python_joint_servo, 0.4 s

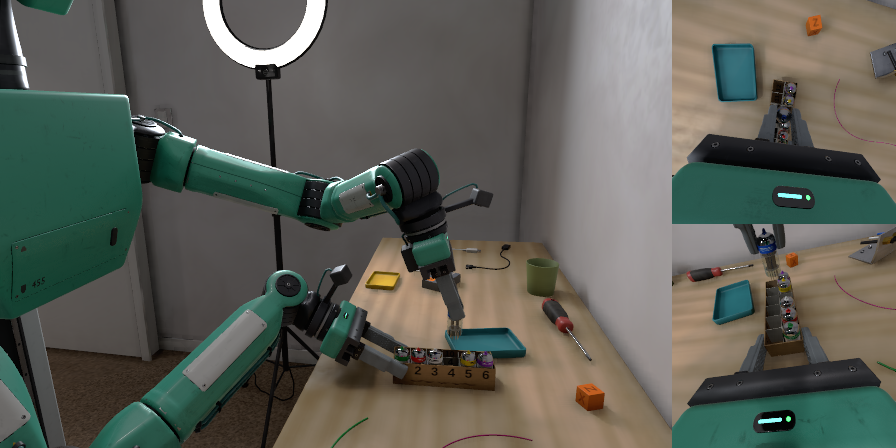R joints 30 0 -60 96 154 78 60, 591 97 28, 89 5 -46, 5 -100 0, 51. L joints 66 23 -63 89 -130 96 57, 675 102 121, 35 2 -94, 4 -100 0, 21. Torso joints 566. Camera 658 -572 410, -23 94 -23, 97 23 -3
right.servo_j([0.518, 0.005, -1.054, 1.681, 2.682, 1.357, 1.042])
right.gripper.move(0.051)
left.servo_j([1.157, 0.401, -1.092, 1.553, -2.266, 1.672, 0.987])
left.gripper.move(0.021)
torso.move(0.566)

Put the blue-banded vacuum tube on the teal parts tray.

right.servo_j([0.518, 0.006, -1.055, 1.681, 2.681, 1.357, 1.042])
right.gripper.move(0.050)
left.servo_j([1.153, 0.518, -1.058, 1.474, -2.208, 1.562, 0.767])
left.gripper.move(0.018)
